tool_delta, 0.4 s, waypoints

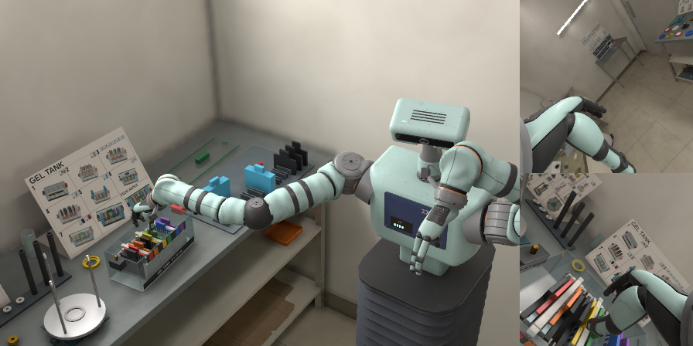R -416 1195 1583, -7 100 4, -86 -8 50, 28, tips 13 11 105, 13 67 106, 5 36 62. L 300 852 998, 0 100 0, 62 0 78, 81, tips 13 10 103, 18 -89 104, 3 -90 105. Base. Camera 2203, -2 54 84, 100 4 0

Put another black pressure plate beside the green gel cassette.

R432489451500500501499i500501500 L499500500500500500500 B500500500
